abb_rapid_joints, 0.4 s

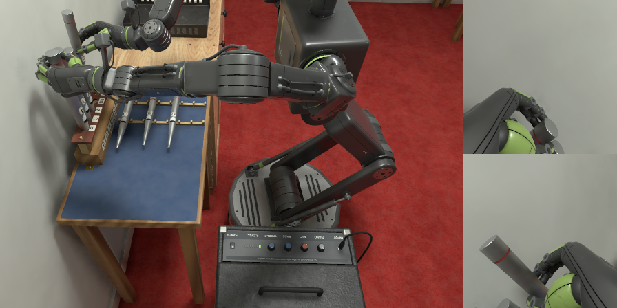R joints 116 10 -121 89 -143 79 12, 674 -38 1101, 90 35 -27, 37 -93 0, 20, tips 14 27 124, 23 61 125, 6 62 125, -10 43 56, -22 42 51. L joints 129 27 -143 88 163 22 56, 694 93 1155, 49 -86 -15, -87 -49 0, 27, tips 16 -25 124, 24 -66 125, 6 -67 125, -10 -42 60, -22 -41 54. Torso joints 361. Base. Camera 356 858 1717, -8 -61 -79, -99 11 1
T_ROB_R: MoveAbsJ [115.9,9.6,-121.2,89.1,-143.1,78.7,12.4], vmax, fine, tool0;
T_ROB_R: g_MoveTo 19.7;
T_ROB_R: Set_thumb [14.5,26.8,124.0];
T_ROB_R: Set_index [23.5,61.2,125.4];
T_ROB_R: Set_middle [6.1,61.8,125.0];
T_ROB_R: Set_ring [-9.7,43.0,55.9];
T_ROB_R: Set_little [-21.9,41.9,50.6];
T_ROB_L: MoveAbsJ [129.1,26.8,-143.5,88.1,162.6,22.3,55.6], vmax, fine, tool0;
T_ROB_L: g_MoveTo 26.5;
T_ROB_L: Set_thumb [15.6,-25.2,124.3];
T_ROB_L: Set_index [24.1,-66.4,125.4];
T_ROB_L: Set_middle [6.0,-67.1,125.5];
T_ROB_L: Set_ring [-10.1,-41.8,59.9];
T_ROB_L: Set_little [-21.8,-40.7,54.0];
Set_torso [360.7];
Set_base [0.0,0.0,0.0];

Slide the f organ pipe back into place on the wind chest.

T_ROB_R: g_MoveTo 4.9;
T_ROB_R: Set_thumb [17.4,47.8,118.0];
T_ROB_R: Set_index [21.7,49.9,121.6];
T_ROB_R: Set_middle [5.6,51.1,120.7];
T_ROB_R: Set_ring [-9.9,42.4,55.8];
T_ROB_R: Set_little [-21.2,41.1,51.3];
T_ROB_L: MoveAbsJ [129.0,26.8,-143.5,88.1,162.7,22.2,55.6], vmax, fine, tool0;
T_ROB_L: g_MoveTo 35.5;
T_ROB_L: Set_thumb [15.4,-20.3,124.5];
T_ROB_L: Set_index [24.2,-71.7,125.5];
T_ROB_L: Set_middle [6.1,-72.4,125.6];
T_ROB_L: Set_ring [-10.2,-41.7,59.9];
T_ROB_L: Set_little [-21.5,-40.8,54.1];
